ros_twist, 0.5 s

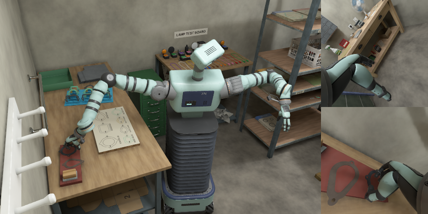R 327 -736 62, 0 0 -100, -20 -98 0, 16, tips 13 19 91, 14 58 91, 5 37 63. L 322 458 178, 0 0 -100, -100 0 0, 81, tips 13 10 103, 18 -89 104, 3 -89 105. Base. Camera 1547 -346 1126, -84 7 -54, 8 100 1

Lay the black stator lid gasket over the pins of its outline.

right_twist: {linear: {x: -0.075, y: -0.004, z: -0.051}, angular: {x: -0.01, y: -0.01, z: -0.18}}
right_gripper: {position: 0.012}
right_thumb: {thumb_x: -0.001, thumb_y: 0.000, thumb_z: -0.001}
right_index: {index_x: 0.000, index_y: -0.001, index_z: -0.001}
right_middle: {middle_x: 0.000, middle_y: 0.000, middle_z: 0.001}
left_twist: {linear: {x: 0.000, y: 0.000, z: 0.000}, angular: {x: 0.00, y: 0.00, z: 0.00}}
left_gripper: {position: 0.081}
left_thumb: {thumb_x: 0.000, thumb_y: 0.000, thumb_z: 0.000}
left_index: {index_x: 0.000, index_y: 0.000, index_z: 0.000}
left_middle: {middle_x: 0.000, middle_y: 0.000, middle_z: 0.000}
cmd_vel: {linear: {x: 0.000, y: 0.000}, angular: {z: 0.000}}
